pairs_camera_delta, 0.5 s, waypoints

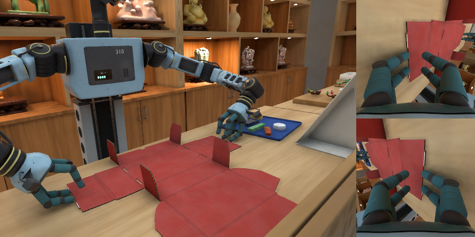R -259 171 579, 59 54 60, -54 82 -21, 23, tips 19 -20 131, 19 19 131, -19 19 131, -19 -20 131. L 178 62 892, -53 82 -20, -59 -54 -60, 23, tips 19 20 131, 19 -19 131, -19 -19 131, -19 20 131. Base. Camera 342, -4 -96 -28

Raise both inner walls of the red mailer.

R: position x=+8 y=-12 z=+0 rotation rx=+0.0 ry=+0.0 rz=+0.0 grip=+2 thumb thumb_x=+0 thumb_y=-1 thumb_z=+0 index index_x=+0 index_y=+2 index_z=+1 middle middle_x=+0 middle_y=+2 middle_z=+1 ring ring_x=+0 ring_y=+0 ring_z=+0 | L: position x=-7 y=-8 z=-11 rotation rx=+0.0 ry=+0.0 rz=+0.1 grip=+2 thumb thumb_x=+0 thumb_y=+0 thumb_z=+0 index index_x=+0 index_y=-2 index_z=+1 middle middle_x=+0 middle_y=-3 middle_z=+1 ring ring_x=+0 ring_y=+0 ring_z=+0 | base forward=+0 left=+0 turn_left=+0.0
